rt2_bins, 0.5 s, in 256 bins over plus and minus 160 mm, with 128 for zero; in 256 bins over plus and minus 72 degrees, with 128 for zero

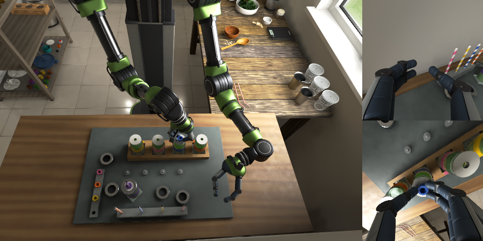R 513 138 1018, 0 1 -100, -43 -90 -1, 14, tips 0 -17 145, 12 14 146, -12 14 146. L 752 282 1022, 85 -49 -21, -50 -87 0, 24, tips 0 21 146, 12 -20 147, -12 -20 147. Base. Camera 890 77 1808, -50 7 -86, 4 100 6

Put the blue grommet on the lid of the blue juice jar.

0 129 129 139 128 128 128 220 128 126 128 128 126 128 128 130 128 128 128 128 128 128 128 207 128 128 128 128 128 128 128 128 128 128 128 128
